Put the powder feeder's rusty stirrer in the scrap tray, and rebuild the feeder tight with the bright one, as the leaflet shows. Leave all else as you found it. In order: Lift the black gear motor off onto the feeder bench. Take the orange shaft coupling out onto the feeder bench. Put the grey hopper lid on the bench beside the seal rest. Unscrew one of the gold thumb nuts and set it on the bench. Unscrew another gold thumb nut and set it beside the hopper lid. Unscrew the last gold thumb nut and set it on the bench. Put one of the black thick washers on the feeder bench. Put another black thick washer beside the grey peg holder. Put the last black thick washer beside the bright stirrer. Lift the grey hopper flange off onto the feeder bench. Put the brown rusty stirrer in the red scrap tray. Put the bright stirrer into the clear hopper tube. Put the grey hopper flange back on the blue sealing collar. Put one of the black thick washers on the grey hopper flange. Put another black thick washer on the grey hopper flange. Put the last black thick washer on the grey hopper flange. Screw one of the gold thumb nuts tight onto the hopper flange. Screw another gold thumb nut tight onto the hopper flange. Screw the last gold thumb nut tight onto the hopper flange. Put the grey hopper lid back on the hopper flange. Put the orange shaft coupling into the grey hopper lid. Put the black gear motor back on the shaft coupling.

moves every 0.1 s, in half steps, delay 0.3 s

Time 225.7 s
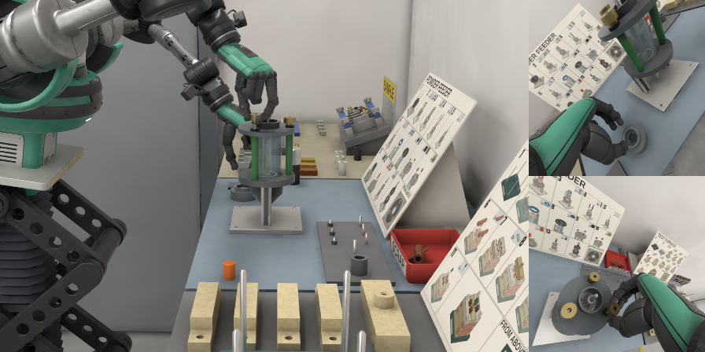C515 R492564593500600500588500453013t514533624i523562625m506560625r490543556l478542551e460504520 L483603645500600500406500534026t515474624i524432626m506432626r490460566l478461560e417530722

Lt500529501i495471500m499521469
Lt501532498i494470497m500518459
Lt501523497i494480496m501508466
Lt500512497m501503484
Lm501501494
Lm500500497
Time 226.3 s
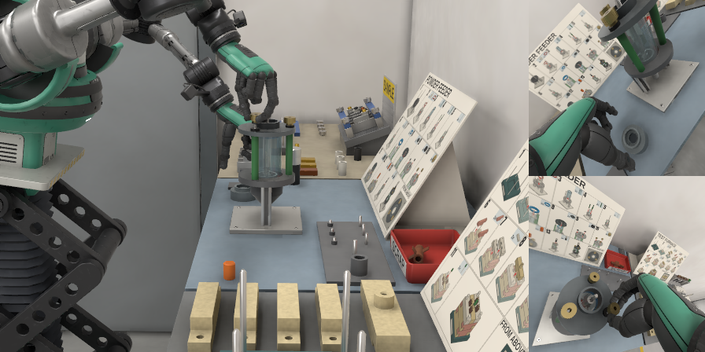C515 R492564593500600500588500453013t514533624i523562625m506560625r490543556l478542551e460504520 L483603645500600500406500534062t515505625i518400626m505456587r490460566l478461560e418530722

Lt500496501i500503501m500499497
R497502500500500497500 Lt500490501i500508501
R496504501502500493500 Lt500489501i500511501
R496506501 Lt500488500i500512500
R498508501 Lt500495501i500505501
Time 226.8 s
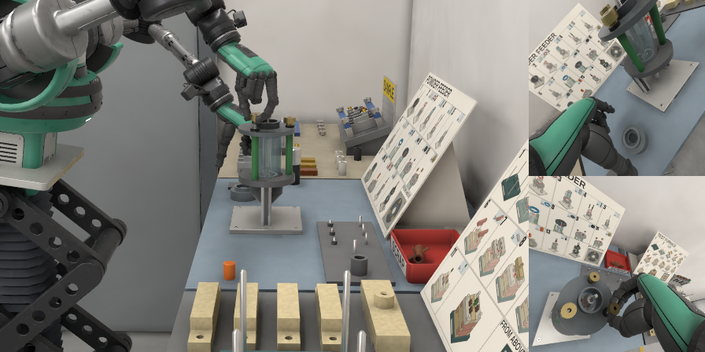C515 R492564593500600500588500453013t514533624i523562625m506560625r490543556l478542551e460504520 L483603645500600500406500534068t515510624i515396624m506456575r490460566l478461560e418530722

Lt500485501i500515501m500500497r500500498l501500498
Lt500498500i500503500m500500499r499500500l501500500
Lt500488499i500512499m500500499r500500499l500500499
Lt500504499i500495499m500500502r500500501l500500501
Rt503520493i498487495m500492496 L500502500
